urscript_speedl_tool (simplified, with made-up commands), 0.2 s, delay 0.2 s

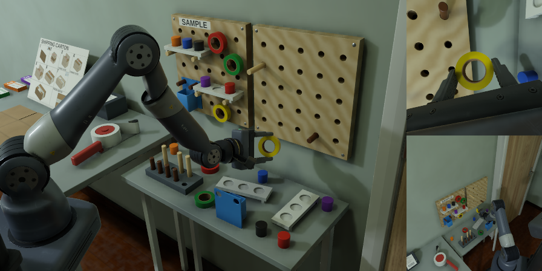R 143 628 1042, 81 28 52, -7 92 -39, 63. Camera 793, -4 48 87, 100 8 0

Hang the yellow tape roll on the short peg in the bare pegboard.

speedl(in_tool([0.154, -0.027, 0.029, 0.36, 0.42, 0.42]), a=5)
rq_move(133)
